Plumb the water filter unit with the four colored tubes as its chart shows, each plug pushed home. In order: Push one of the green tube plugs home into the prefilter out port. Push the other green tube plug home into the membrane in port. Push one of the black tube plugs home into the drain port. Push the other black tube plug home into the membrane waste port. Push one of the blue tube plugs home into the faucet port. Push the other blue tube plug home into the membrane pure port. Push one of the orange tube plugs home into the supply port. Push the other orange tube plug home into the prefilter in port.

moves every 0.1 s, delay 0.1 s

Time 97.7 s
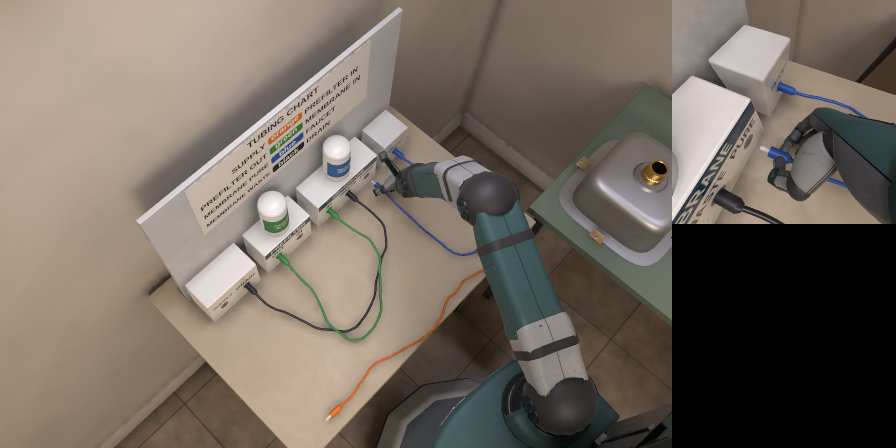C566 R530869440437578501562549561003t519532608i518555609m507545563e564744369

hold
Rt501516490i504482488
hold
R499500500500500500500
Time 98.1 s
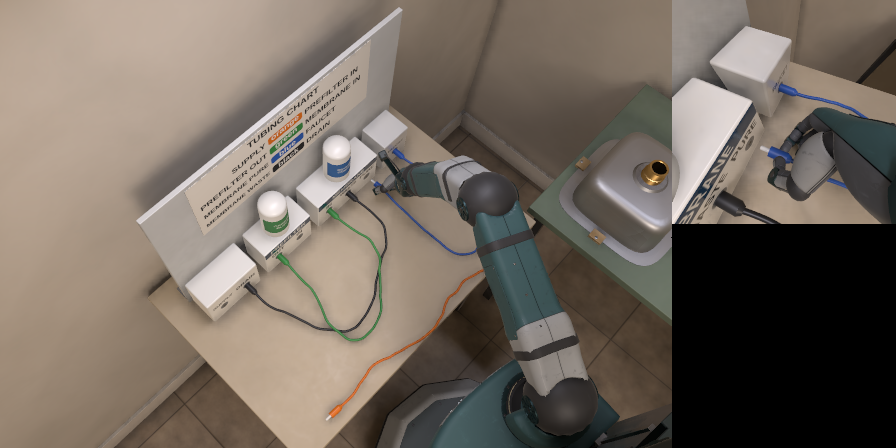C566 R530869440437578502562549561003t519532608i518555609m507545563e564744369

hold
hold
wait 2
R496498503498501500500
R493496506497501500500
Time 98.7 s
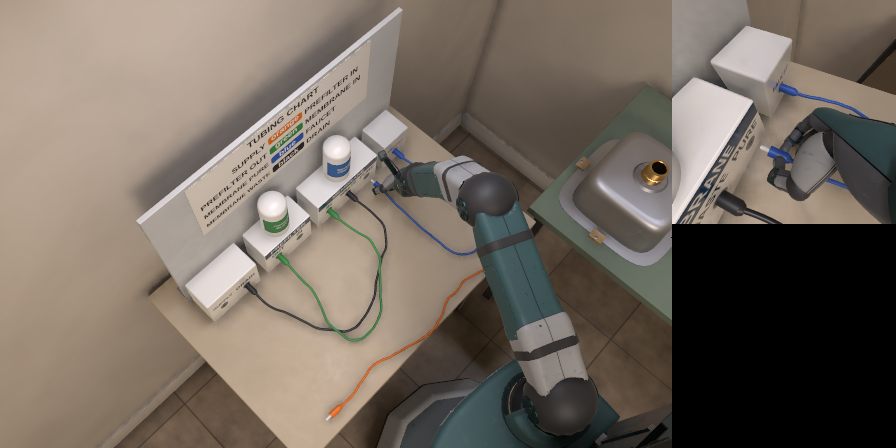C566 R530869440437578502562549561003t519532607i518555609m507545563e563744369

R492497506497501500500
R494499505
R495500505
R495500505500499500500
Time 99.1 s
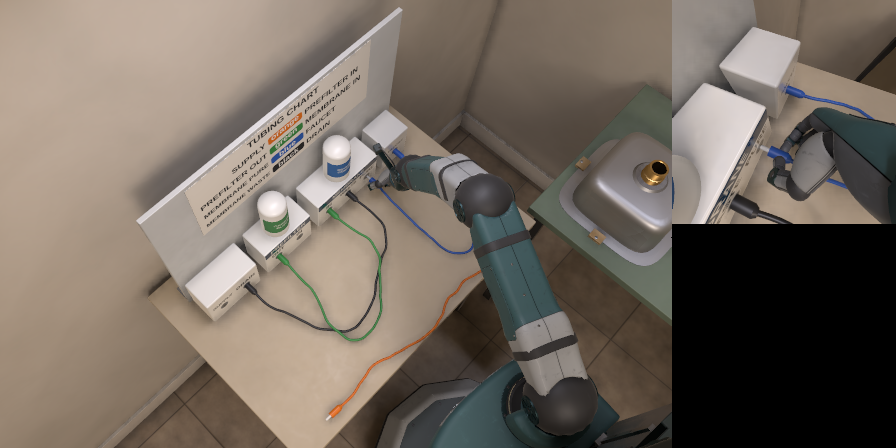C566 R527868443437578500563551558003t519532607i518555609m507545563e562746369

hold
R498499503
hold
hold
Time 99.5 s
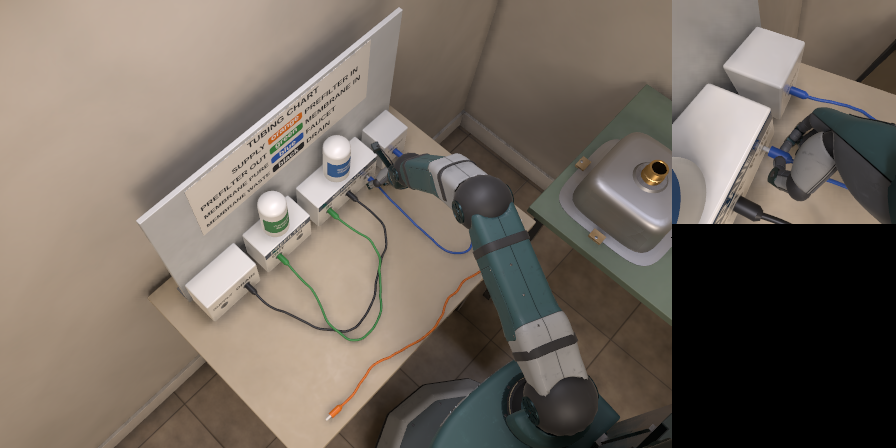C566 R526868443437578499563551559003t519533607i518556609m507545563e562747370

hold
R498499502502501501500t502519488i505479485
R498499503504502503500t503527480i507472476
R497498503505503503500t504529478i508471474
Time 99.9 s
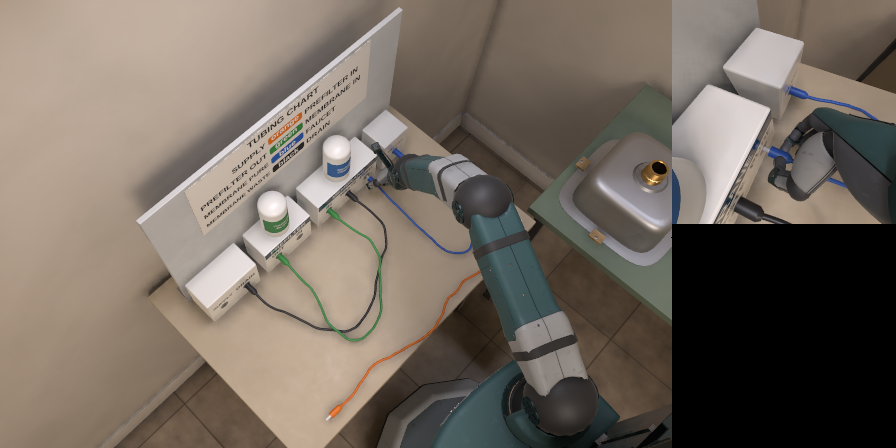C566 R526868443436577501563551559003t519533607i518556609m507545563e562747370

R496498504504503503500i508470473
R495497505
R494497506
R493497507500501501500
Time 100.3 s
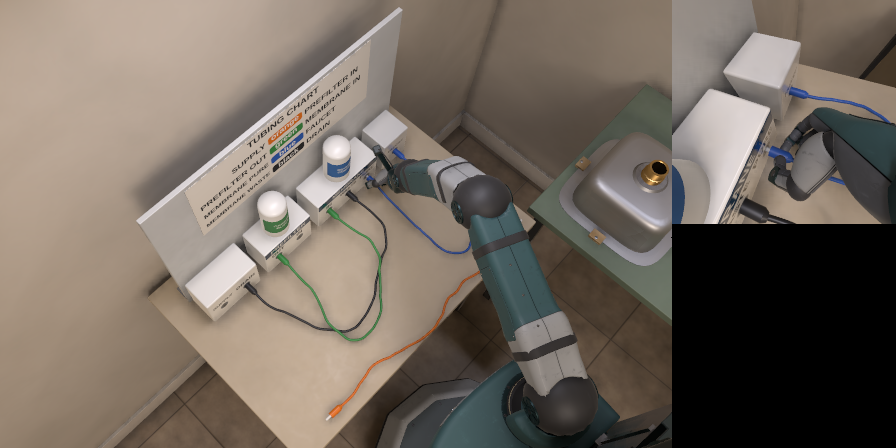C566 R525868444434575506563551559002t519534607i518556610m507545563e562747369

R491496509499501501500
R489496511
R488496511
R487496512501499500500
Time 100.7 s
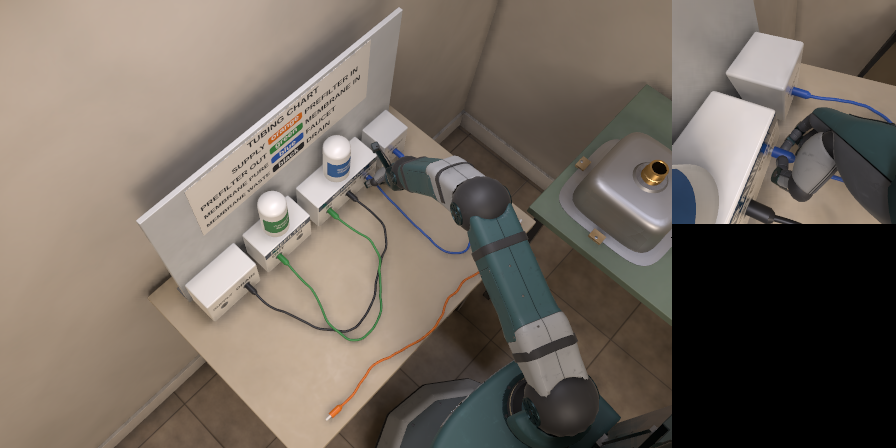C566 R523868445434575506564552557001t516535606i518558610m507545563e561748369

R487496512
R490496509501499500500
Rt506526480i508467472
hold
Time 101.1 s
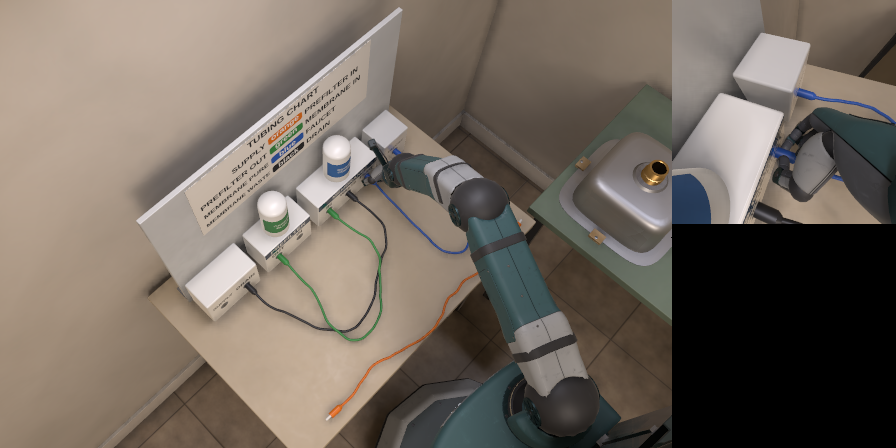C566 R522868446434575505563552557001t515536605i518559610m507545563e560749370

hold
R496498504501499500500t506520487i506472481
R500499501500500500500t502507496i502489495
R501499499t500499500i500501500
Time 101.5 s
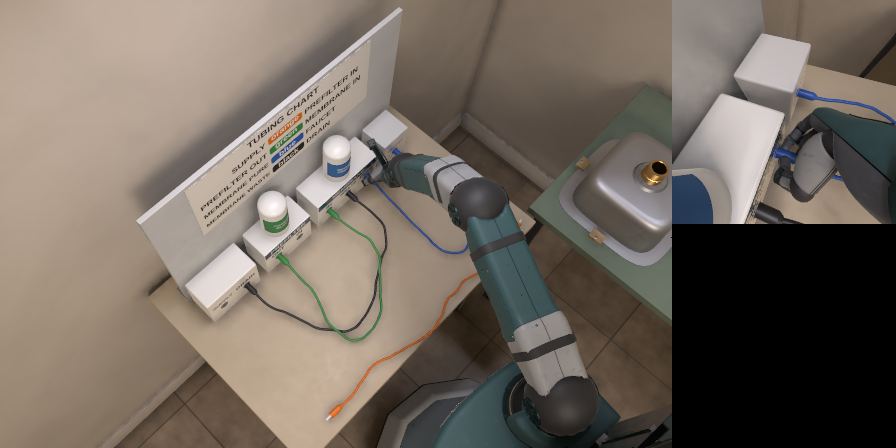C566 R522868447434575505564552557001t514536605i518559610m507545563e560749370

R501500499t500497500i500503500
R501499499t500494501i500505499
R503497499500500500500t501487501i499512498m500499505
R511489498500502500500t502489501i499512496m500500506
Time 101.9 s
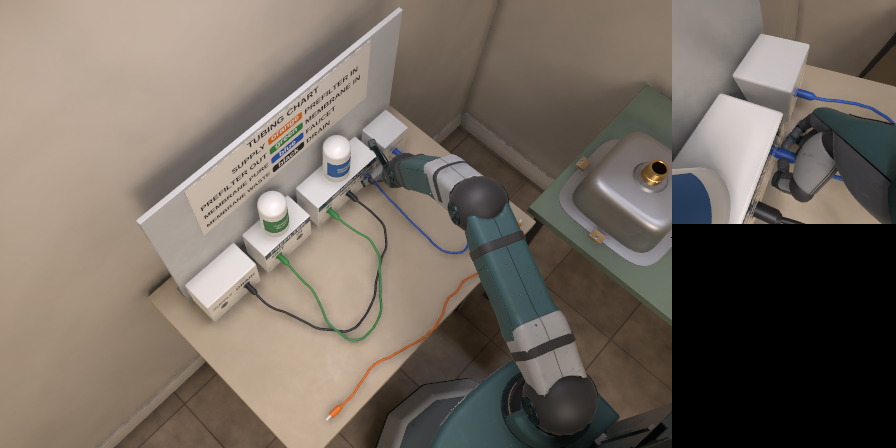C566 R522867446434575505564552557007t514532606i518563610m507545563e560748370

R519481496t502494500i499507498m500500506
R526475486502501500500t502500500i500500499m500500506
R529473474504499499500m500499505
R522475461506496499500t501501500
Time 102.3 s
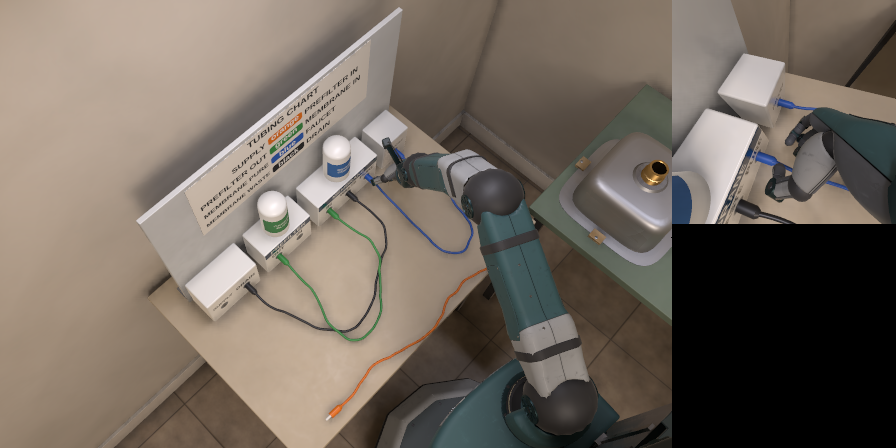C566 R531859442434575508565551556019t516524607i517571607m507544571e564739368

R512481453506493499500i500499500m500500502
R498489449506491499500
R487495448505489499500
R482497447505488499500
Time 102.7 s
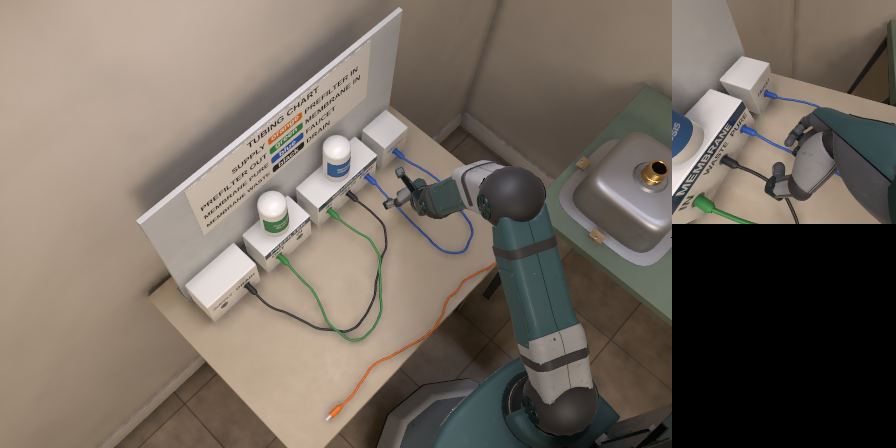C566 R535852422434575508559544568017t517525606i517570607m507544574e567723360

R481498447505487499500
R481498447505487499500
R481499446505486499500
R482500446505486499500
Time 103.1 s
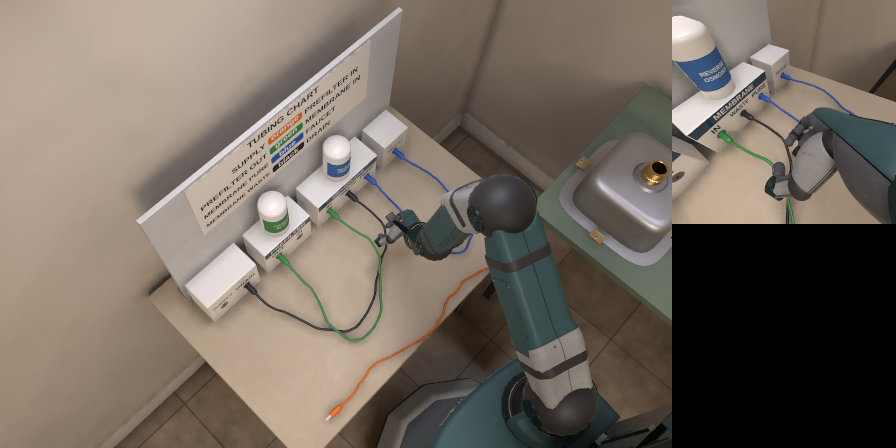C566 R527851399435576502545537581017t517525606i517570607m507544574e561717353

R483501445505486500500
R484502445506485500500
R485503445506485500500
R486504444505485500500
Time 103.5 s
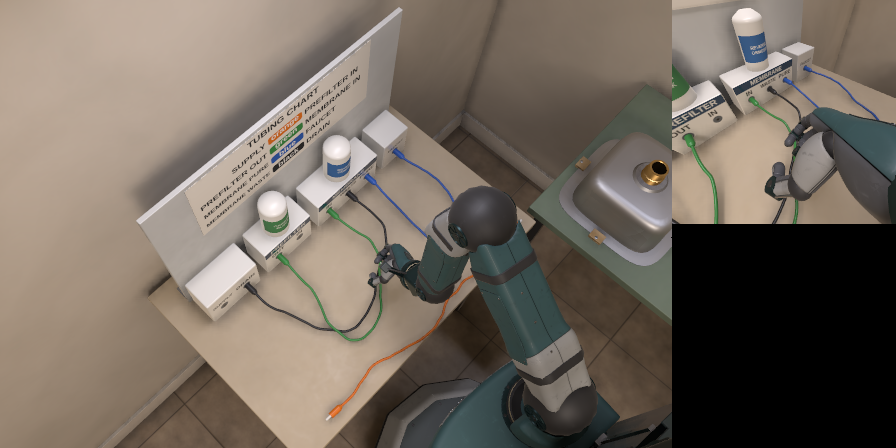C566 R521851376436577494526529592017t517525606i517570607m507544574e553716348

R487505445505484501500
R486505446505483501500
R484506448505482501500
R481507451505482501500
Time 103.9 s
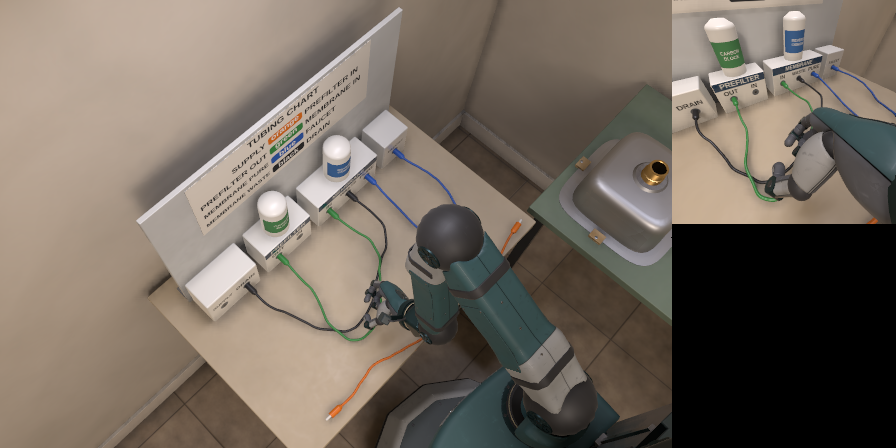C566 R516853353438577485503521598017t517525606i517570607m507544574e541721343

R478507453504482501500
R478507453504482502500
R480507452504481502500
R485508451505481502500
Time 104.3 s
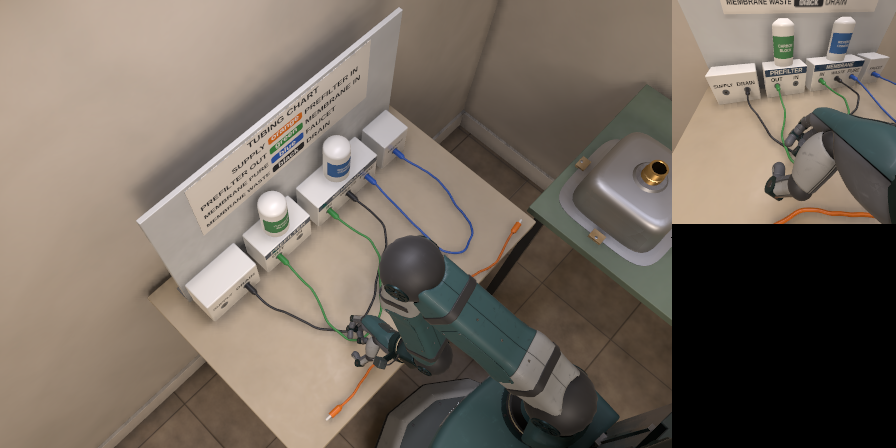C566 R507856333442578474476514596017t517525606i517570607m507544574e528728333

R492510451505482503500
R503518456505484503500
R510524464505486503500
R505525476504490503500
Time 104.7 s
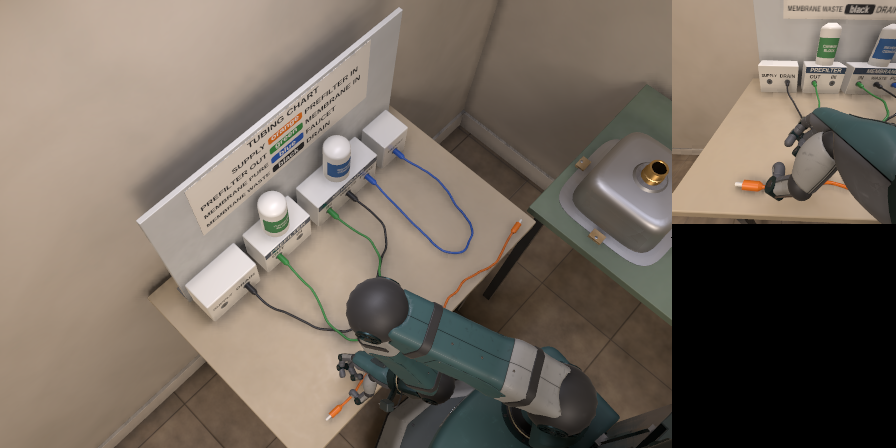C566 R506863313448578467452505588017t517525606i517570607m507544574e515739321

R497521488503494503500
R496512495502497502500
hold
hold
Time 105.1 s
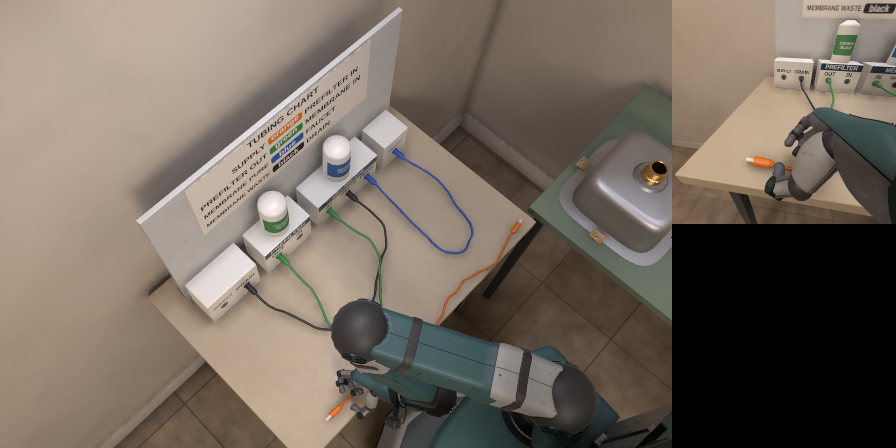C566 R506870308448578466445500583017t517525606i517570607m507544574e510754317

R500500500
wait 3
R495506497500499500500t501504500i501495500
R490513494500497500500
R489516492500497500500
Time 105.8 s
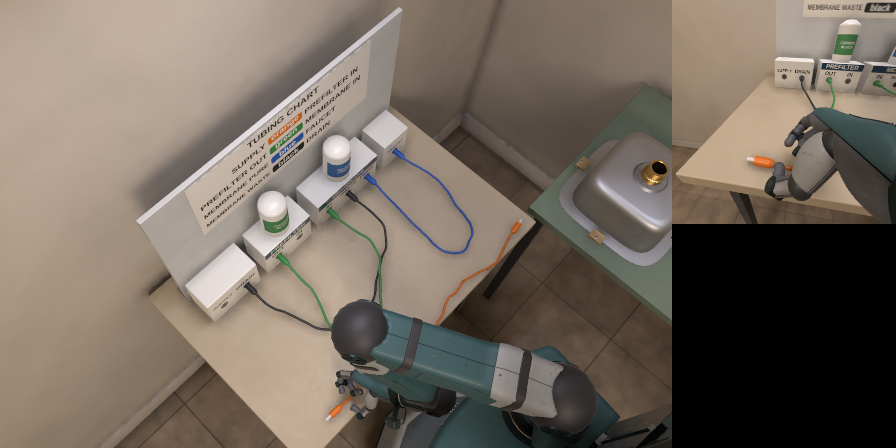C566 R505871308448578465444500583017t517525607i517569607m507544574e509754316

R490515493500497500500t500502500i500495500
R492512494500498500500t500502500i500495500
R494510495500498500500t499497500
R497506497i501495500
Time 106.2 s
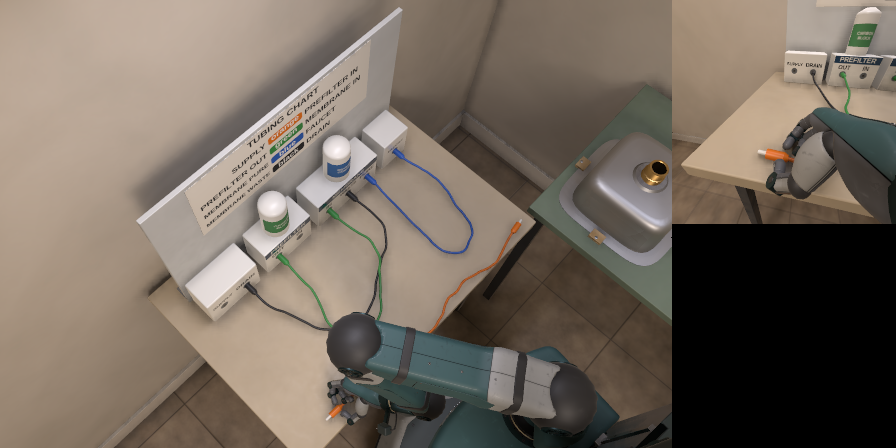C566 R501877305450578463441500580009t517529607i518563608m507544574e508759312

Ri501495500
Rt500498500
Rt500502499i500499499
Rt501508498i501495497m500500499
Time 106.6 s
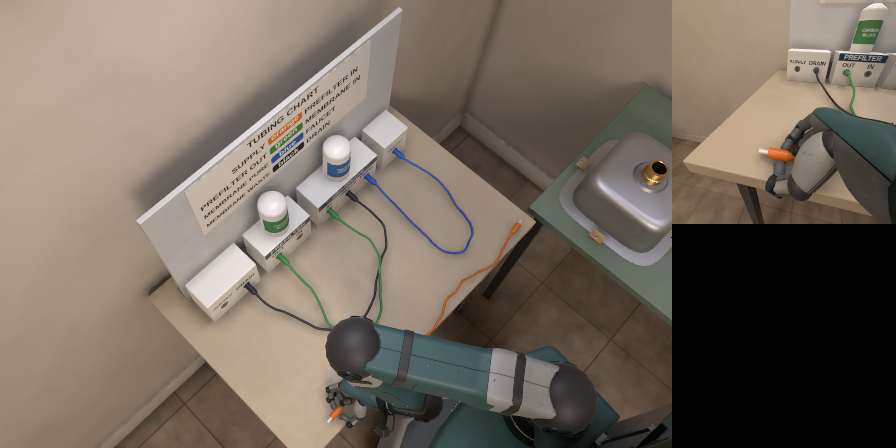C566 R500879304450578462440500580010t517526606i519558608m507543573e507760312

Rt501513496i501490494m500500497
Rt502516494i503487492
Rt502515494i503487493m500500497
Rt502515493i503486493m500500497
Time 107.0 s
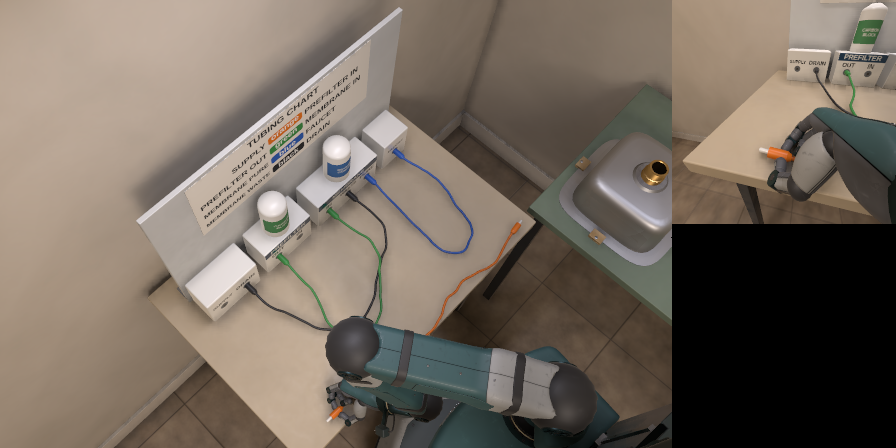C566 R500879304450578462440500580004t518531606i519556606m507543571e507760312

Rt501510495i502489495m500500497
Rt500508496i502491496m500500497
R499497501499501499500t500510494i502488493m500500497
R499488501496504499500t501511493i503487492m500500497
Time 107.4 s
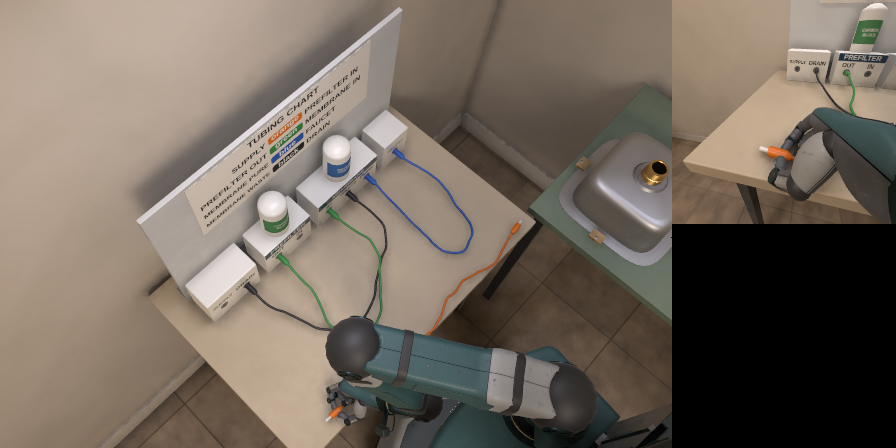C566 R500879304450578462440500580002t519533607i519557608m507543567e507760312

R497480503492507499500m500500497
R493479507490509498500i498487492m500501498
R488483511489511498500t501506496i501491495m500501498
R483490515488513498500
